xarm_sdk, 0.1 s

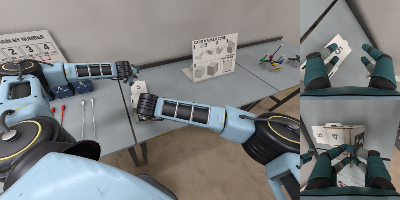R 386 227 128, 39 34 -86, -65 -56 -52, 0, tips 19 -11 131, 19 0 124, -19 10 130, -19 -6 130. L 561 420 152, 64 31 -70, 75 -7 66, 56, tips 18 36 131, 19 -37 131, -19 -38 131, -19 37 131. Base. Head 30 50. Camera 119 40 600, 56 32 -77, 50 -87 0
right.set_servo_cartesian([385.9, 227.2, 128.2, -149.0, -0.1, -49.2])
right.set_gripper_position(0)
right.move_thumb(18.6, -11.1, 130.6)
right.move_index(18.6, 0.1, 123.8)
right.move_middle(-18.6, 10.2, 129.5)
right.move_ring(-18.6, -5.8, 129.6)
left.set_servo_cartesian([560.7, 420.1, 151.7, 137.0, -16.2, 99.5])
left.set_gripper_position(427)
left.move_thumb(18.4, 35.8, 131.4)
left.move_index(18.6, -36.5, 131.3)
left.move_middle(-18.6, -37.9, 131.4)
left.move_ring(-18.6, 36.7, 131.2)
base.move(0.0, 0.0, 0.0)
head.move(30.0, 50.0)

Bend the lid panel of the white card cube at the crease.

right.set_servo_cartesian([386.3, 227.3, 123.7, -149.2, 0.1, -49.3])
right.set_gripper_position(25)
right.move_thumb(18.6, -8.9, 129.9)
right.move_index(18.6, 11.0, 129.1)
right.move_middle(-18.6, 10.5, 129.5)
right.move_ring(-18.6, -4.4, 129.4)
left.set_servo_cartesian([558.2, 430.7, 140.5, 136.3, 6.7, 114.3])
left.set_gripper_position(268)
left.move_thumb(18.4, 23.8, 131.4)
left.move_index(18.6, -24.5, 131.3)
left.move_middle(-18.6, -25.9, 131.4)
left.move_ring(-18.6, 24.7, 131.2)
base.move(0.0, -0.1, 0.0)
head.move(29.9, 50.0)
